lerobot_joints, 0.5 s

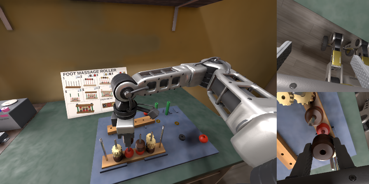R joints 97 42 -93 124 -85 88 18, 342 -122 885, 0 0 -100, -90 43 0, 38. L joints 110 74 -77 129 -64 111 -119, 289 281 1016, 0 0 -100, 0 -100 0, 110. Torso joints 320. Base. Camera 119 -43 1217, 76 -41 -51, -48 -88 0
{"right_j1.pos": 97.0, "right_j2.pos": 41.5, "right_j3.pos": -93.3, "right_j4.pos": 124.1, "right_j5.pos": -84.7, "right_j6.pos": 88.2, "right_j7.pos": 17.5, "right_grip.pos": 34, "left_j1.pos": 110.3, "left_j2.pos": 74.0, "left_j3.pos": -76.8, "left_j4.pos": 128.9, "left_j5.pos": -63.7, "left_j6.pos": 111.0, "left_j7.pos": -119.5, "left_grip.pos": 100, "t1.pos": 320.0, "forward.pos": 0.0, "left.pos": 0.0, "turn_left.pos": 0.0}

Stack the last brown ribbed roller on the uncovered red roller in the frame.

{"right_j1.pos": 89.8, "right_j2.pos": 41.1, "right_j3.pos": -98.3, "right_j4.pos": 123.7, "right_j5.pos": -94.7, "right_j6.pos": 82.9, "right_j7.pos": 18.1, "right_grip.pos": 27, "left_j1.pos": 110.3, "left_j2.pos": 74.0, "left_j3.pos": -76.8, "left_j4.pos": 128.9, "left_j5.pos": -63.7, "left_j6.pos": 111.0, "left_j7.pos": -119.5, "left_grip.pos": 100, "t1.pos": 320.0, "forward.pos": 0.0, "left.pos": 0.0, "turn_left.pos": 0.0}
